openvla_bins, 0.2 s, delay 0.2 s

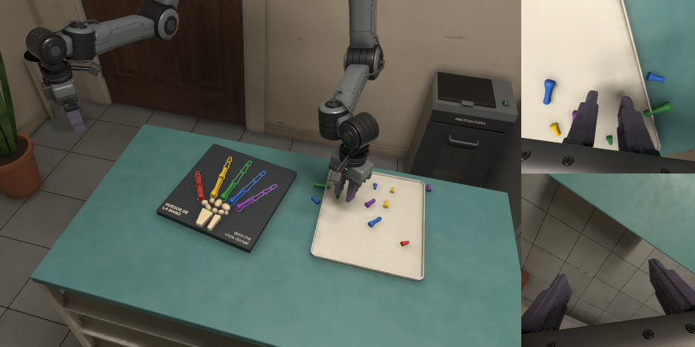R -495 -151 1131, 0 70 71, 46 63 -62, 94. L 218 49 1098, -1 69 72, -70 -52 49, 27. Base. Camera 892, 0 -70 -72

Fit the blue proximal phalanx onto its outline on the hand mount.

128 128 128 128 128 128 255 152 140 126 127 135 136 72 128 128 128
